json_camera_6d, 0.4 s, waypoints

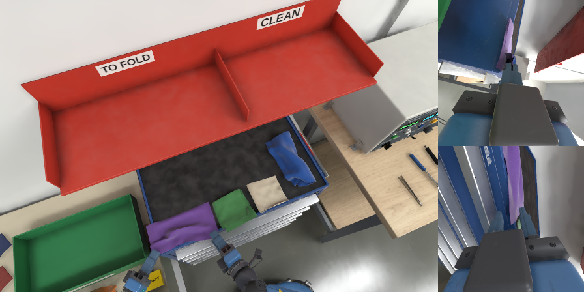R -13 326 930, -56 -50 67, -15 -73 -67, 36. L -218 369 893, 42 -74 52, 4 -55 -83, 2. Base. Camera 991, -2 -44 -90
{"right": {"position": [-0.013, 0.326, 0.930], "rotation": [-0.816, 0.477, -0.328, -0.155, -0.725, -0.671], "gripper": 0.036}, "left": {"position": [-0.218, 0.369, 0.893], "rotation": [-0.905, -0.373, 0.205, 0.040, -0.553, -0.832], "gripper": 0.002}, "base": [0.000, 0.000, 0.000]}

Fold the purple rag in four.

{"right": {"position": [-0.018, 0.320, 0.933], "rotation": [-0.810, 0.488, -0.324, -0.162, -0.718, -0.677], "gripper": 0.036}, "left": {"position": [-0.218, 0.369, 0.893], "rotation": [-0.902, -0.377, 0.209, 0.039, -0.553, -0.832], "gripper": 0.000}, "base": [0.000, 0.000, 0.000]}
